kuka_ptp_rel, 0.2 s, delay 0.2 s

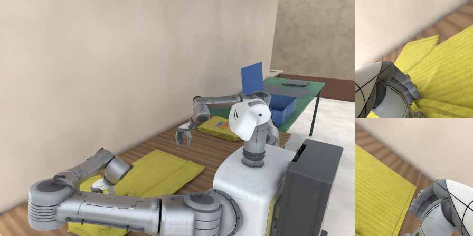R joints 79 87 -67 118 -106 67 -124, 559 -290 123, 0 0 -100, 100 0 0, 38, tips 14 24 134, 25 77 135, 6 78 135, -11 78 131. L joints 86 62 -85 107 -122 73 -93, 628 196 19, 0 0 -100, -97 -26 0, 23, tips 15 -30 134, 25 -70 136, 6 -70 136, -11 -71 131. Torso joints 567. Base. Camera -167 623 741, 60 -71 -36, -77 -64 -2

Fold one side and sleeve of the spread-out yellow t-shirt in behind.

R: GRIP(38.0)
L: PTP_REL {A1 0.02, A2 0.03, A3 0.00, A4 0.51, A5 -0.10, A6 0.26, A7 0.42}
L: GRIP(8.6)
L: SET_thumb({thumb_x 0.2, thumb_y -2.9, thumb_z 0.4})
L: SET_index({index_x 0.0, index_y 3.8, index_z 0.0})
L: SET_middle({middle_x 0.0, middle_y 3.7, middle_z 0.0})
L: SET_ring({ring_x 0.0, ring_y 3.3, ring_z 0.0})
